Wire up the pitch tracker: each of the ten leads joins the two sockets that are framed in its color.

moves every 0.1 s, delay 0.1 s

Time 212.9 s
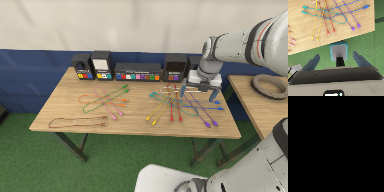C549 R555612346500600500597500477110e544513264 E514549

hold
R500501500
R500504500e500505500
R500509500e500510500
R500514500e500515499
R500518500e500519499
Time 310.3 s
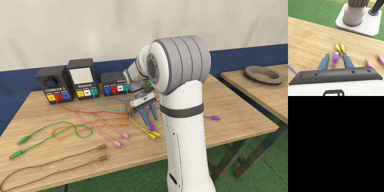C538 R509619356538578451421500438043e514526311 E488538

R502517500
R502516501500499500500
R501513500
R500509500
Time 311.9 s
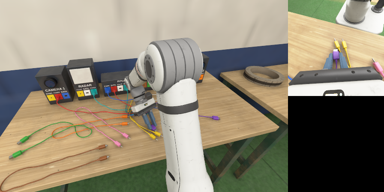C538 R510626356539578451422500437020e513527312 E488538

R500476500
R500481500
R500489500
hold
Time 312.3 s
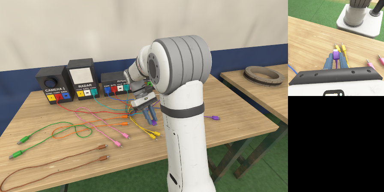C538 R510616356539578451422500437020e515526309 E488538

hold
hold
R499492505500495500500
R497484511500489500500
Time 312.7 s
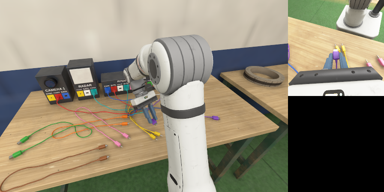C538 R510614358542578453425500433020e514526309 E488538

R495477517500481500500
R495473521500474500500
R494473523500470500500
R494476523500469499500
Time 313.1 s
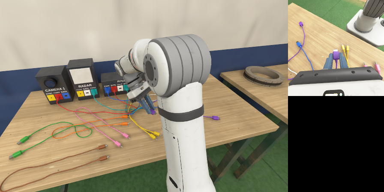C538 R508604365555578469451500413020e512525306 E488538

R493481525500468499500
R493484525500468500500
R493488525500468500500
R494491525501469500500
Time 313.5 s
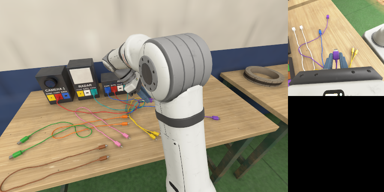C538 R505597376563577497496499400020e511523301 E488538

R493493525501469500500
R493495525500469500500
R493498525500468500500
R493499525501468500500
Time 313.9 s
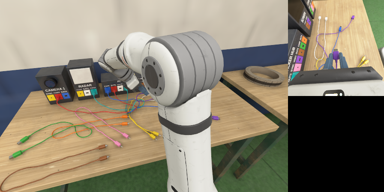C538 R501595388557577530547500412020e513521296 E488538

R494501525501469500500
R493502525501469500500
R493503526501469500500
R493503526501468500500
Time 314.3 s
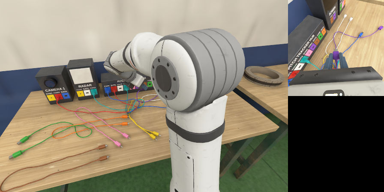C538 R499596398541576550578500437020e517520292 E488538

R493507526500468500500
R493509527500469500500
R493513527501469501500
R493517526501469501500
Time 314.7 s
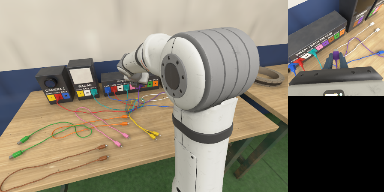C538 R496600410514576563598500479020e519520293 E488538

R494520523501473501500
R495521521501477500500
R496521518501480500500
R497524516501484499500
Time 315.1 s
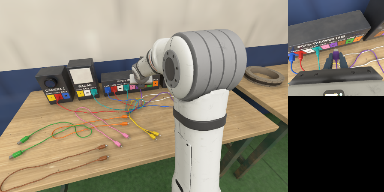C538 R493610419488576564598500518020e520522301 E488538

R498522513501490499500
R498517510
R498509506500499500500
hold
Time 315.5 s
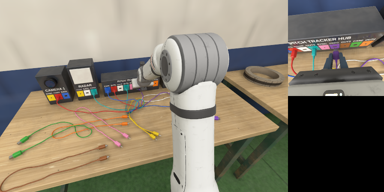C538 R492617423485576564597500524020e520525308 E488538

hold
hold
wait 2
R499499501
R498499503
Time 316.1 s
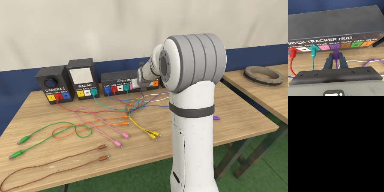C538 R492617423485576564597500524020e520525309 E488538

R497500504500499500500
R498500504
R499500505
R499500505
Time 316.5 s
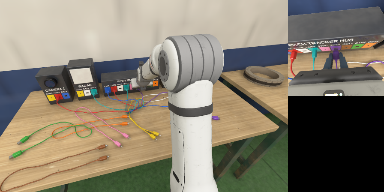C538 R491617425484576563597500525020e519526310 E488538

R499500505
R499500506
R498500507
R498501509
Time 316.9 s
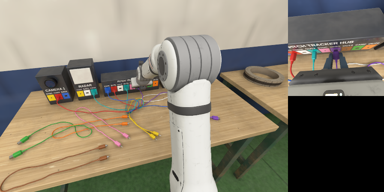C538 R491617426484576563597500525020e519526312 E488538

R497501510502500501500
R497501511
R497501511
hold
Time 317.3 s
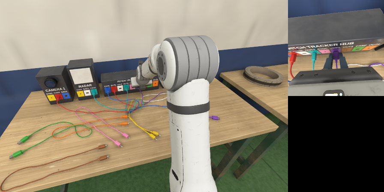C538 R491617428484576563597500525020e519527313 E488538

hold
R499501505
R499500503
R500500501
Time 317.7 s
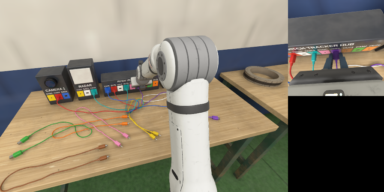C538 R491617428484576563597500525020e519526312 E488538

R500500499500500500500
hold
hold
R500500499500500500510
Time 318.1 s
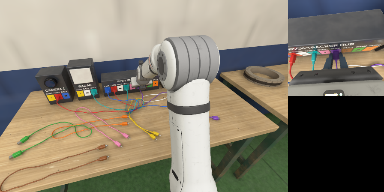C538 R491617427484576563597500525020e519526312 E488538

hold
hold
hold
R501498499
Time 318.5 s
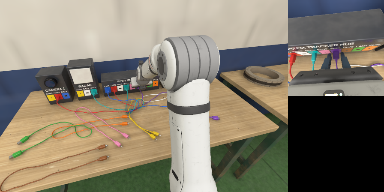C538 R491617427484576563597500525030e519526312 E488538

R502492496
R505484491500502500500
R514473484500508500500
R525467479500515500500
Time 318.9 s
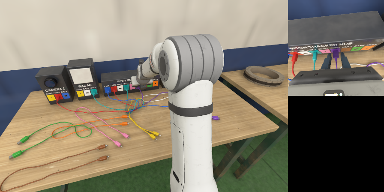C538 R493612424485576564597500522030e521523305 E488538

R533470479501522500500
R538478481501527500500
R539486482501529500500
R540491481501529499500
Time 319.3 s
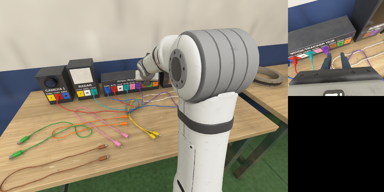C538 R507600416507575566599501489030e523519293 E488538

R538497482500530499500
R537499483500530499500
R537501483500530499500
R537501483501530499500
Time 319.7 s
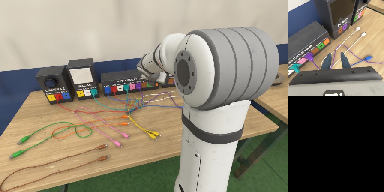C538 R523599408535574558585500448030e523519292 E488538

R536502483501531498500
R536504483500531498500
R538507483500530499500
R539512482500529499500
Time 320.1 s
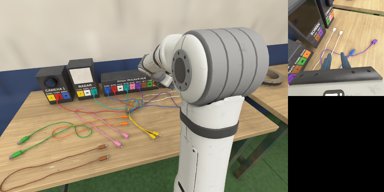C538 R539600401558572538554500416030e523520297 E488538

R538519482500529499500
R535526483500528498500
R528530486499522499500
R520530490499516499500
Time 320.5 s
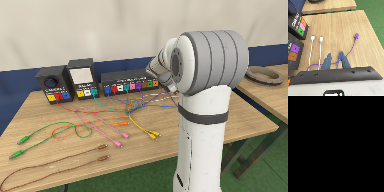C538 R554609393570571511516500401030e524524307 E488538

R512523494500509499500
R505516497
R501508498
hold
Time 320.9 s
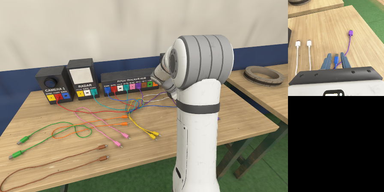C538 R559618391571570503504500400030e525526312 E488538

hold
hold
hold
R499504501500503500500
R498509501500507500500
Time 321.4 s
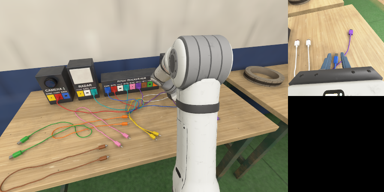C538 R559618391571570503504500400030e525526313 E488538

R498514502500511501500
R499515501500514501500
R500514501500510500500
R500512500
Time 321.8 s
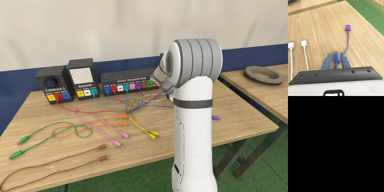C538 R558625392570571491487500401030e524531321 E488538

R500508499
R500505500
hold
R500502500500500500497
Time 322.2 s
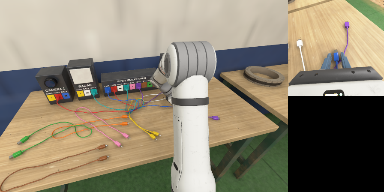C538 R558627392570571490486500401030e524532323 E488538

hold
R500502500501500501470
hold
hold
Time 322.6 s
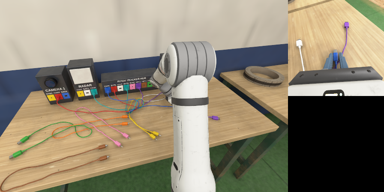C538 R558627392570571490486500401015e524532323 E488538

hold
hold
R500501502
R500498502
R500492501
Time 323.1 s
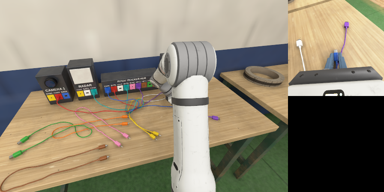C538 R558626392570571490486500401015e524532322 E488538

R500482500
R500475500
R501477500
R501481500
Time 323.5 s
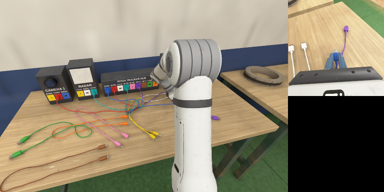C538 R558618392569571491486500401015e525529318 E488538

R500489500
hold
hold
hold
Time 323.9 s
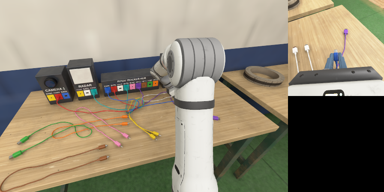C538 R558615392570571491486500401015e525528317 E488538

R495497500500499500500
R489493500500497500500
R480487500500495500500
R474485500500494500500
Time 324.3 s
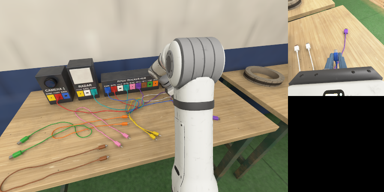C538 R553612392570571493490500400015e523527315 E488538

R469485500500493500500
R467487500500492500500
R466490500500491500500
R465492500500491500500
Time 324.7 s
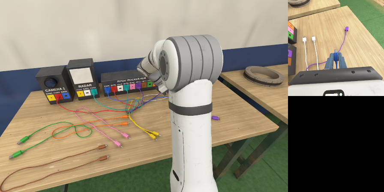C538 R539607392570571502502500400015e519525310 E488538

R465495500500490500500
R464497501500489500500
R464499501500489500500
R464499500500489500500
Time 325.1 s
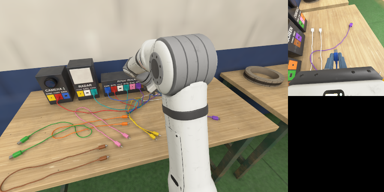C538 R522605392569571514520500402015e514525307 E488538

R465500500500488500500
R465500500500487501500
R464500500500487501500
R464500500500487500500
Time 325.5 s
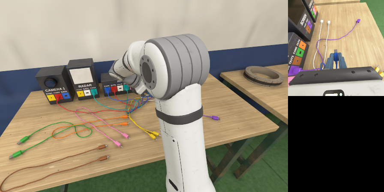C538 R509605392566571525536500407015e510524304 E488538

R464500500500486500500
R464500500499486500500
R464499500500486501500
R464500501500486501500
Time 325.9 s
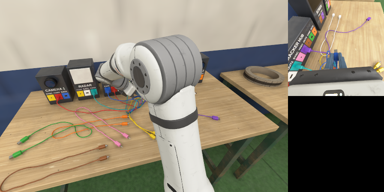C538 R493605392559571538554500416015e506524301 E488538

R465500500500486500500
R464500500500486500500
R464500500500485500500
R464500500500485501500
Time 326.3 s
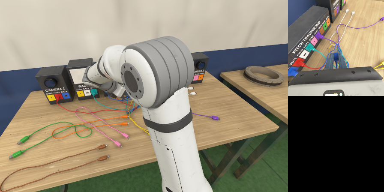C538 R476605393549571551573500431015e503525300 E488538

R464500500500485501500
R464500500500485500500
R464500500500486500500
R464500500500486500500
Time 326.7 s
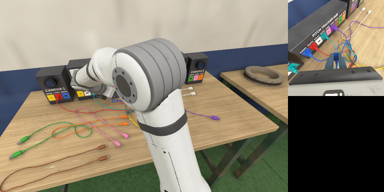C538 R462605393538571559584500446015e499525298 E488538

R464500501500486501500
R464500500500485501500
R464500500500486500500
R464500500500486500500
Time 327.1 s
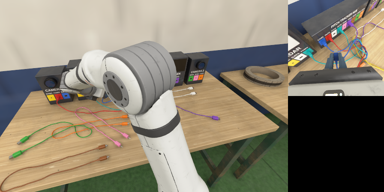C538 R444605393523571566594499467015e496526298 E488538

R464500500500486501500
R464499500500487501500
R464499500500487500500
R464501500500487500500
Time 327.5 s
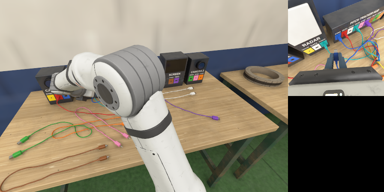C538 R429605393510571570599499487015e492528299 E488538

R464500500500488501500
R464499500500489501500
R464500500500489500500
R464501500500489500500
